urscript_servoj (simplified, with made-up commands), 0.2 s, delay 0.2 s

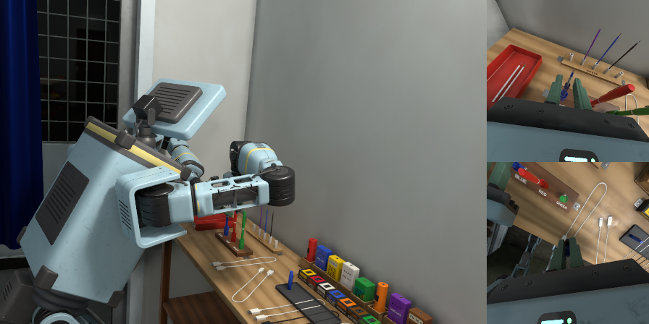R joints 130 26 -85 105 -78 96 -135, 454 -72 202, 0 1 -100, 59 -81 0, 9. L joints 137 23 -124 126 33 -81 121, 537 104 113, 82 4 -56, 4 -100 -1, 22. Torso joints 380. Base. Camera -399 -1254 678, 58 79 -21, 82 -57 9
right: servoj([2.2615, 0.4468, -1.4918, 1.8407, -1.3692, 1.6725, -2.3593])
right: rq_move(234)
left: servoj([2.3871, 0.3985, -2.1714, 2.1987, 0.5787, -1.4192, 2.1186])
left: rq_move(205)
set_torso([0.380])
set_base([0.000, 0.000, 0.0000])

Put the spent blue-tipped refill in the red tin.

right: servoj([2.3048, 0.5115, -1.5258, 1.9051, -1.3362, 1.6447, -2.3328])
right: rq_move(255)
left: servoj([2.4447, 0.4083, -2.1500, 2.2141, 0.6371, -1.4110, 2.0966])
set_torso([0.378])
set_base([0.000, 0.000, 0.0001])
